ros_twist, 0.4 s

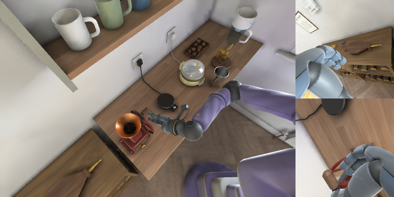R 552 -386 239, 91 -41 0, -6 -13 -99, 42, tips 16 11 106, 26 69 107, 7 69 107. L 529 -29 353, 0 0 -100, -100 0 0, 83, tips 17 11 104, 26 -92 107, 7 -92 107. Camera 537 -139 857, 4 -48 -88, -100 2 -5

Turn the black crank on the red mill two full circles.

right_twist: {linear: {x: 0.107, y: -0.100, z: -0.002}, angular: {x: 0.00, y: 0.00, z: 0.00}}
right_gripper: {position: 0.033}
right_thumb: {thumb_x: 0.000, thumb_y: 0.013, thumb_z: 0.000}
right_index: {index_x: 0.000, index_y: -0.011, index_z: 0.001}
right_middle: {middle_x: 0.000, middle_y: -0.013, middle_z: 0.000}
left_twist: {linear: {x: 0.000, y: 0.000, z: 0.000}, angular: {x: 0.00, y: 0.00, z: 0.00}}
left_gripper: {position: 0.083}
left_thumb: {thumb_x: 0.000, thumb_y: 0.000, thumb_z: 0.000}
left_index: {index_x: 0.000, index_y: 0.000, index_z: 0.000}
left_middle: {middle_x: 0.000, middle_y: 0.000, middle_z: 0.000}
